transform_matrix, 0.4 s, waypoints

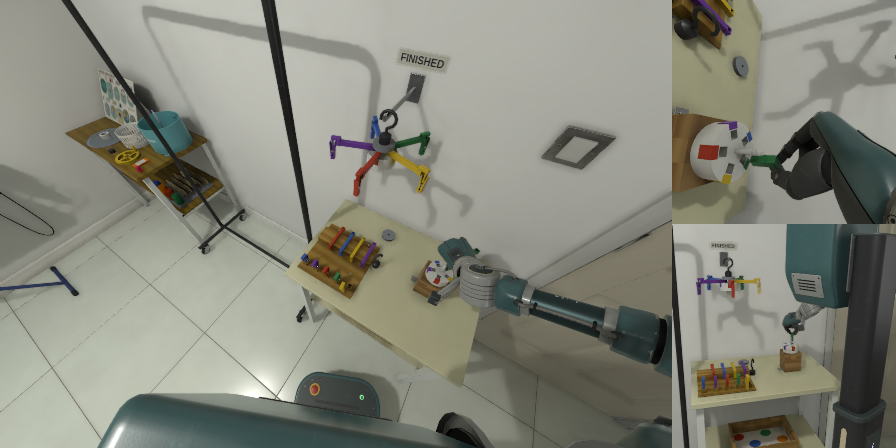R 497 -309 176, 34 -52 -78, 87 48 5, 1, tips 15 34 124, 16 55 126, 6 45 63, -10 43 56, -22 42 51. Base. Camera 125 4 787, 60 8 -80, 13 -99 0
matrix: -0.352 0.874 0.336 0.497 0.701 0.484 -0.523 -0.309 -0.620 0.051 -0.783 0.176; gripper: 0.001; thumb: 0.015 0.034 0.124; index: 0.016 0.055 0.126; middle: 0.006 0.045 0.063; ring: -0.010 0.043 0.056; little: -0.022 0.042 0.051
base: 0.000 0.000 0.000

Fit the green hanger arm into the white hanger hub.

matrix: -0.352 0.874 0.335 0.495 0.700 0.483 -0.526 -0.312 -0.622 0.049 -0.782 0.170; gripper: 0.000; thumb: 0.016 0.047 0.120; index: 0.018 0.043 0.121; little: -0.021 0.040 0.052
